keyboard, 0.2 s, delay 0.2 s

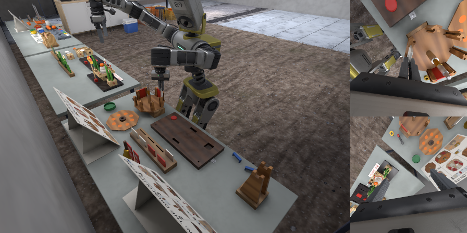R -421 328 1149, 0 100 0, 9 0 -100, 110. L -98 636 1074, 0 100 0, -100 0 9, 4. Base. Camera 800, -1 63 78, 100 1 0

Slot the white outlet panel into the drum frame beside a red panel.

L> f17 x4
